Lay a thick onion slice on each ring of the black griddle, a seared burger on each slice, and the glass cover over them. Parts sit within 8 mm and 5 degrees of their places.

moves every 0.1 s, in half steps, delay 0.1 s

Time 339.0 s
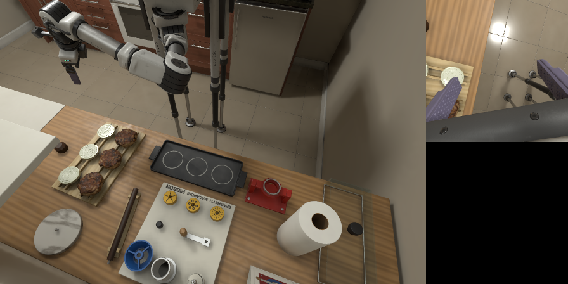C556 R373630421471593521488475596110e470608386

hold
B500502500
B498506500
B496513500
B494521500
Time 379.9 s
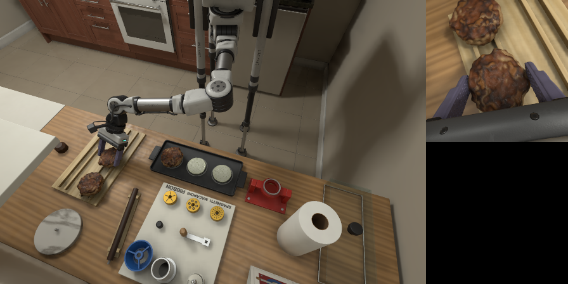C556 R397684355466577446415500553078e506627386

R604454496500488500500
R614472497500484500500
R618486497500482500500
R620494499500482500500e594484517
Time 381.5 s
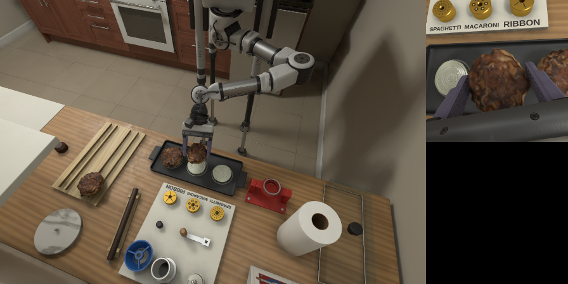C556 R488677354493577436401500511078e579620413

R598508498500490500500e556492574
R578506500500494500500
R544502501
hold
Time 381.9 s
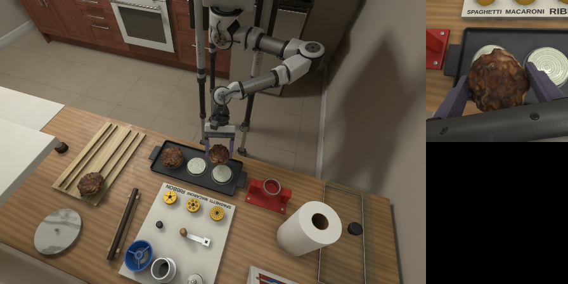C556 R508679354498577436400500503078e590619428

hold
hold
hold
R499504482
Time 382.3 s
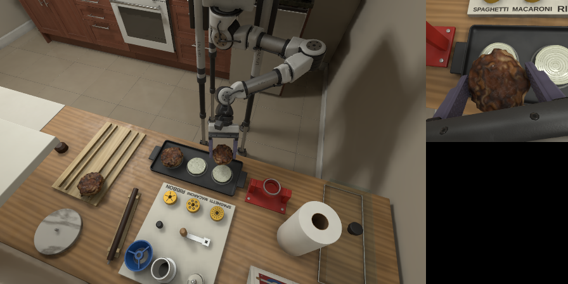C556 R510679354498577436400500503078e591619429

R497512464
R498522450
R498528448
R499534458
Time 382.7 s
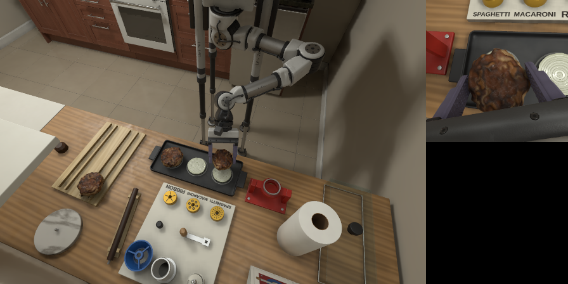C556 R510681348498577436400500503078e589621426

R498536472
R501532486
R502522494498500500521e496512496
R500512498e498504498
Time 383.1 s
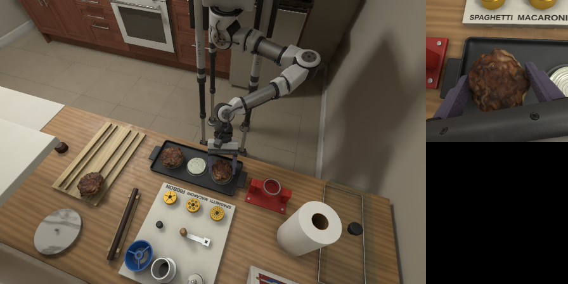C556 R510688341498577436400500503078e587626423

hold
hold
hold
hold
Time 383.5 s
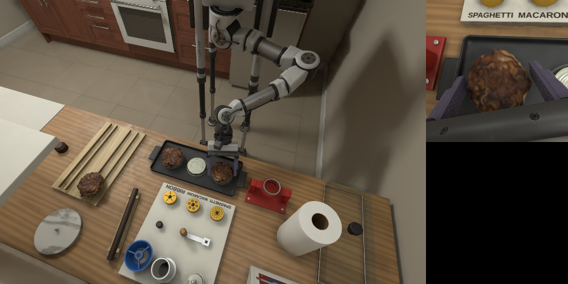C556 R509690341498576435400500503097e587626423

hold
hold
R496474498
R486450499
R454438498500504500500
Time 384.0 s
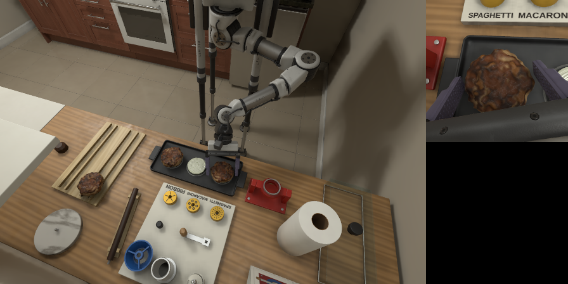C556 R509688341498576435400500503099e587626423

R423446496500508500511
R399458492500514500500e447476440
R391470492500518500500e437478437
R387478493500520500500
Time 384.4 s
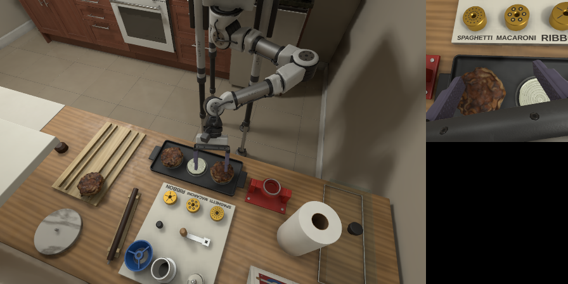C556 R496677340495576435400500508105e580620415

R387482493500520500500
R385486493500522500500
R385486493500522502500
R385484493500522502500
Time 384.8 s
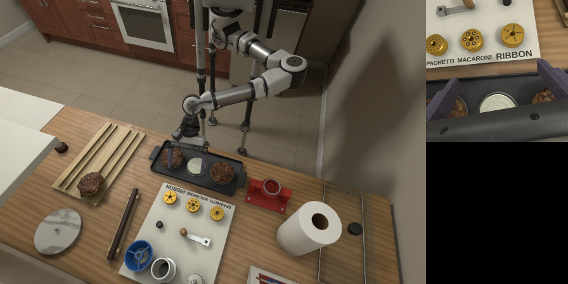C556 R473674338486576437402501522110e566618402

R387484493500520502500
R387484493498522500500e423492462
R387484493498522500500e421490466
R385484495498522500500
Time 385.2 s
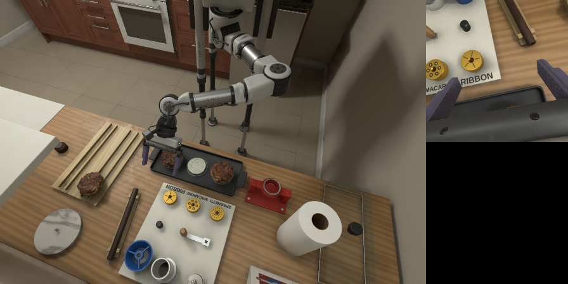C556 R450671337477576440407500536110e551618394

R385486495500520502500
R385490495500520502500
R387494493500522500500
R387500495498522500500
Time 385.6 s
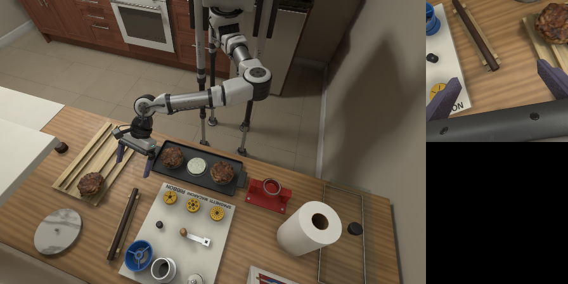C556 R427668335468576444413500549110e534618388

R387508495498520502500
R387516495500518502500
R393522494500518500500
R409522495498512500500
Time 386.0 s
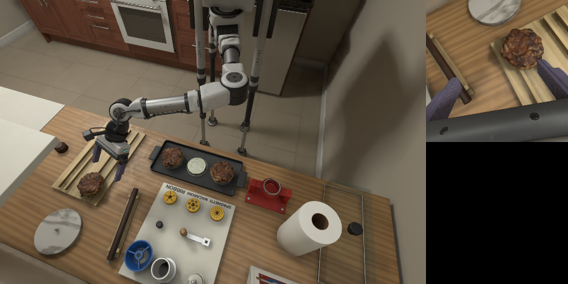C556 R404669334460576449421500561110e515621386

R431520495
R462512497500502502500
hold
hold
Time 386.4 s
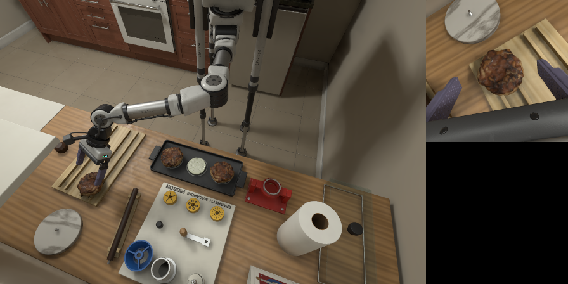C556 R389673333457576451424500566110e501624386

hold
hold
R493520492
R487540485498500500500
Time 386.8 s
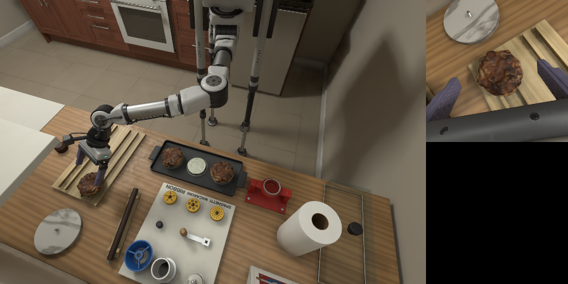C556 R389673333457576451425499566110e501624386

R484558479
R484560479498500498490
R489554483
R489540489
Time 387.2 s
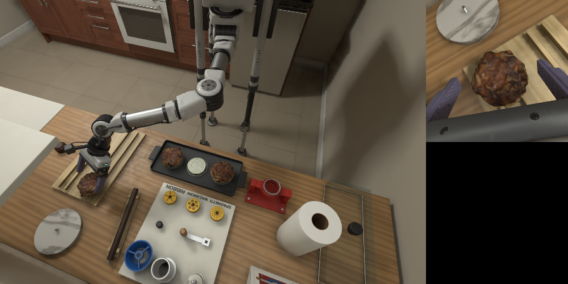C556 R387683329457576450425500566110e497629387

R496522494
hold
hold
R500498500500500500479
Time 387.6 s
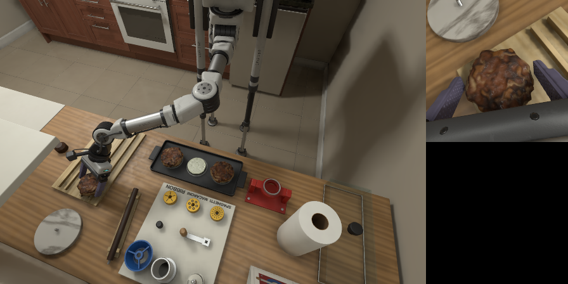C556 R385688328457576450425501566100e494632388

hold
hold
hold
hold
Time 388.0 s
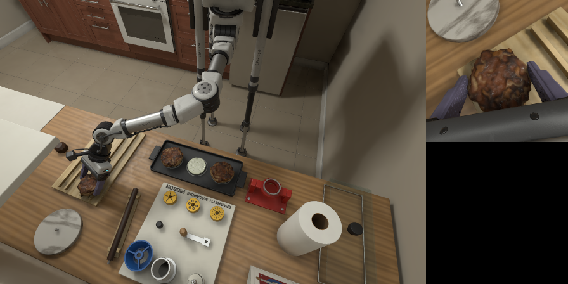C556 R385688328457576450425501566082e494632388

R500500500500500500497
hold
hold
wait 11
R504474502
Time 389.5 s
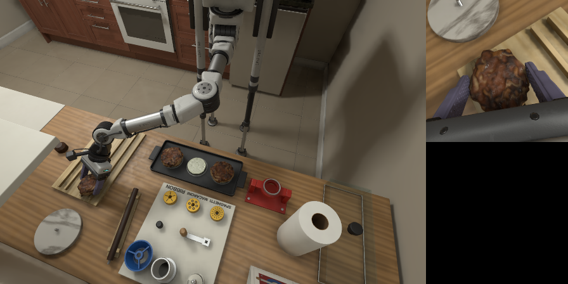C556 R385688328457576450425501566079e494632388

R512446505500498500500e520464494
R541428515500492502500
R572436527500484500500
R597456533500474500500
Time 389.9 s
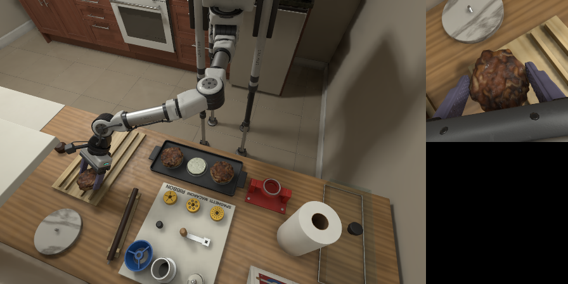C556 R391678330459575449422500563079e498627387

R607472536500468500500
R613490539502464500500
R615498539502464500500
R616504541500464498500
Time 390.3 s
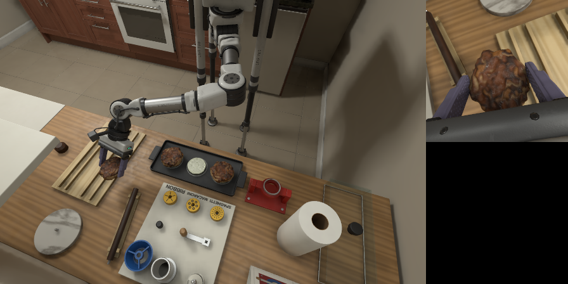C556 R412673338471575441411500545079e516621386

R615508539500462498500
R616510541500462500500
R616510541502462500500e565492513
R616512541502464498500
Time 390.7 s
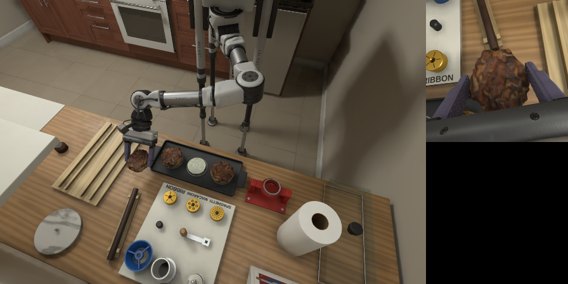C556 R435675346486575435402500521079e530620387

R616510541500464498500
R618512543500464498500
R616512543500462500500
R616512543502464500500
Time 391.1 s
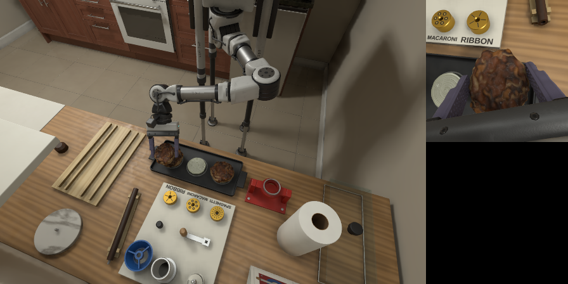C556 R458677354503575434400500497079e544619391

R612512542502468500500
R595510537502478498500
R574508528500486498500
R543504517
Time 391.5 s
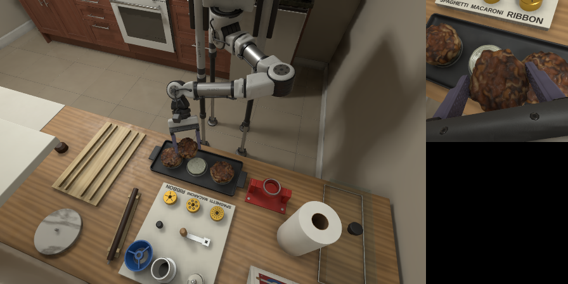C556 R478679362515576436402500478079e557621397

hold
hold
hold
R505504482
